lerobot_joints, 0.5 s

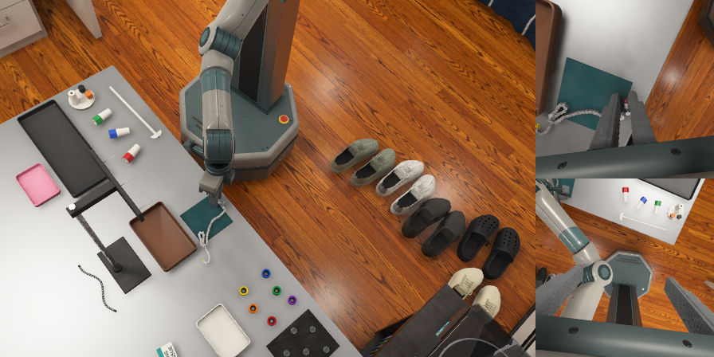R joints 107 7 -76 106 -69 100 -77, 436 71 546, 0 0 -100, 0 -100 0, 128. L joints 33 -14 46 84 150 92 -116, 610 389 23, 11 4 -99, -95 -29 -11, 14. Torso joints 886. Camera 1014 757 1258, -40 -21 -89, -61 79 9
{"right_j1.pos": 107.1, "right_j2.pos": 6.5, "right_j3.pos": -75.8, "right_j4.pos": 106.0, "right_j5.pos": -69.0, "right_j6.pos": 100.2, "right_j7.pos": -76.5, "right_grip.pos": 100, "left_j1.pos": 33.0, "left_j2.pos": -13.5, "left_j3.pos": 46.3, "left_j4.pos": 83.9, "left_j5.pos": 150.5, "left_j6.pos": 92.3, "left_j7.pos": -115.9, "left_grip.pos": 11, "t1.pos": 886.3}

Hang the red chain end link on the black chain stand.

{"right_j1.pos": 107.1, "right_j2.pos": 6.5, "right_j3.pos": -75.8, "right_j4.pos": 105.9, "right_j5.pos": -69.0, "right_j6.pos": 100.2, "right_j7.pos": -76.6, "right_grip.pos": 100, "left_j1.pos": 32.7, "left_j2.pos": -13.4, "left_j3.pos": 46.5, "left_j4.pos": 82.9, "left_j5.pos": 150.8, "left_j6.pos": 91.0, "left_j7.pos": -115.5, "left_grip.pos": 5, "t1.pos": 886.3}
